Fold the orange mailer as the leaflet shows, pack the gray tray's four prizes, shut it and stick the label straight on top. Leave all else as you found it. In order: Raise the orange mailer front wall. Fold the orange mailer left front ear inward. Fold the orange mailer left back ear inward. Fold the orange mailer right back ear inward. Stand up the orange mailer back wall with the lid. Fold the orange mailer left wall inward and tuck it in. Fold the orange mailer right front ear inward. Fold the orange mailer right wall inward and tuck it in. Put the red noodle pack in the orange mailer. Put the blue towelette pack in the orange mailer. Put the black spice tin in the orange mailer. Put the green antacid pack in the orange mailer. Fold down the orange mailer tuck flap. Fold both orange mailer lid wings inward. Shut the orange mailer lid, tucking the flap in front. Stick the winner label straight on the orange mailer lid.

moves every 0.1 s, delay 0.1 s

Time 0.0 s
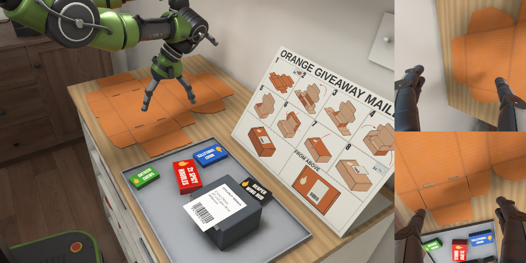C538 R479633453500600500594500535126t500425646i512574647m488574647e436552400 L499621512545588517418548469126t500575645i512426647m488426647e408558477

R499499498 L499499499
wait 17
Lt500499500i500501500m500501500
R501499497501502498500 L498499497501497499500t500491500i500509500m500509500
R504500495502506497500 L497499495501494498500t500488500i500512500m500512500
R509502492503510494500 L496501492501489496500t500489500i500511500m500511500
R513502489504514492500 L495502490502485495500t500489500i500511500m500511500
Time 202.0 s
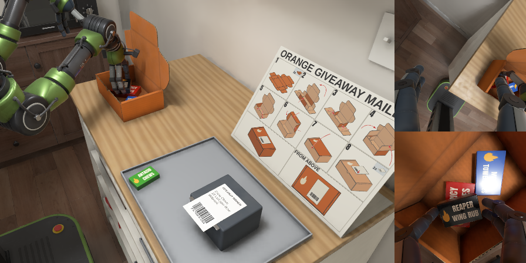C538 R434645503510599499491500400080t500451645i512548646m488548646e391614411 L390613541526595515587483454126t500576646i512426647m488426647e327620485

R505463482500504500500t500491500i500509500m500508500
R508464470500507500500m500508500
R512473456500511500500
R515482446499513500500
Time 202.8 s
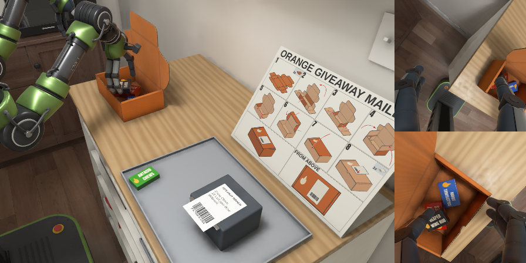C538 R442629476510599497469500405097t500442645i512556646m488556647e391617401 L390613541526595515587483454126t500576646i512426647m488426647e327620485

R518499437499515500500
R518500437499515500500
R518501437499515500500
R518502437499515500500
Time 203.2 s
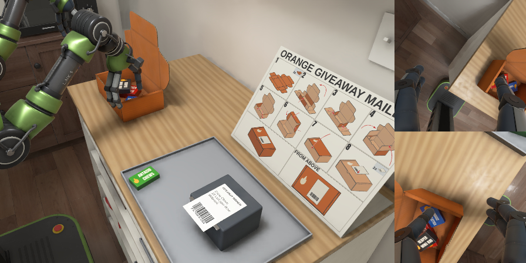C538 R449629454509600495452500412097t500442645i512556646m488556647e386620390 L390613541526595515587483454126t500576646i512426647m488426647e327620485

R518502437499515499500
R518502437499515499500
R519502437499515499500
R519502437499515500500
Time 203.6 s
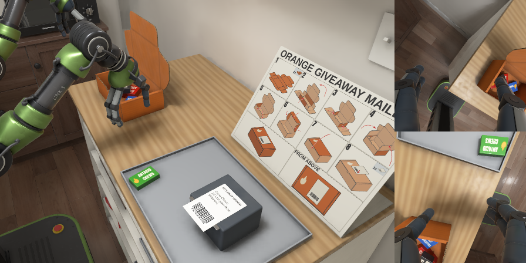C538 R456630430508599493435500424097t500442645i512556646m488556647e379621380 L390613541526595515587483454126t500576646i512426647m488426647e327620486

R519503437499515500500
R518503438499515500500
R517503440499514499500
R516503445499513499500
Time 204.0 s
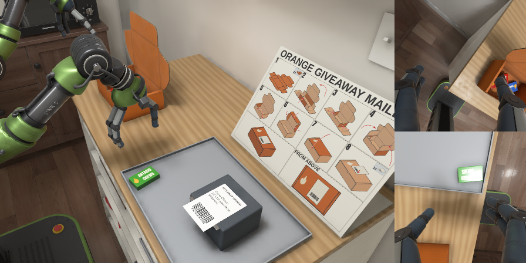C538 R462631408506600492423500436097t500442645i512556646m488556647e376621378 L390613541526595515587483454126t500576646i512426647m488426647e327620486

R512503457499510500500
R509502471499507500500
R505501483499504500500
R503500491
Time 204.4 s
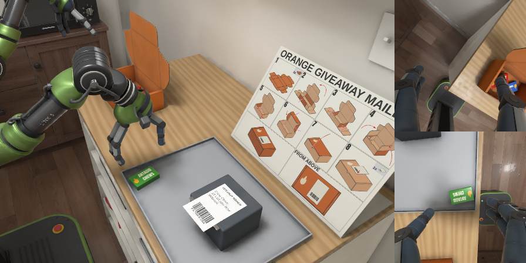C538 R466632396505599491417499444097t500442645i512556646m488556647e376621378 L390613541526595515587483454126t500576646i512426647m488426647e327620486

R501500495500501499500
hold
hold
hold
